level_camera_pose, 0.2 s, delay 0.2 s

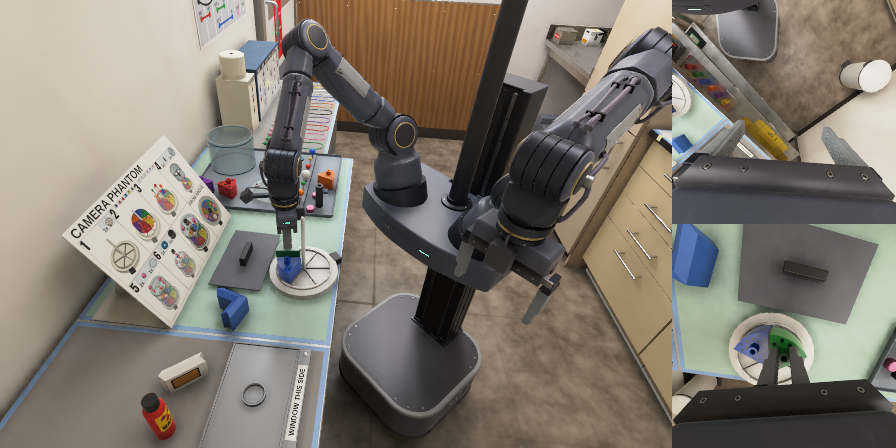R -99 663 734, 0 100 0, -17 0 98, 15. L 262 451 398, 0 100 0, 64 0 -77, 110. Base. Camera 758, 2 63 77, 100 -4 0
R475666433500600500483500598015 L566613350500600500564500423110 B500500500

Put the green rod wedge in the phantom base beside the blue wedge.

R475671433500600500483500598000
